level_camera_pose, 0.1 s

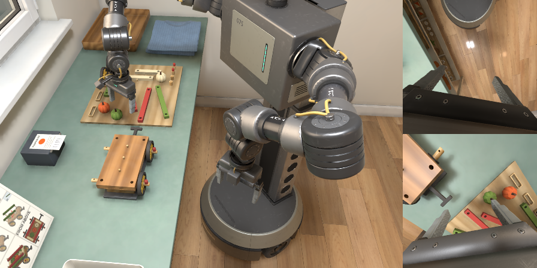R -316 853 990, -11 99 0, -82 -9 57, 95. L 103 820 566, 0 100 0, 81 1 -59, 110. Base. Camera 1761, 0 72 69, 100 0 0
R421713497489599500418491557095 L526705391500600500581501441110 B500500500

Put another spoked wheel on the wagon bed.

R414713511490600500430493571095 L526705391500600500581500441110
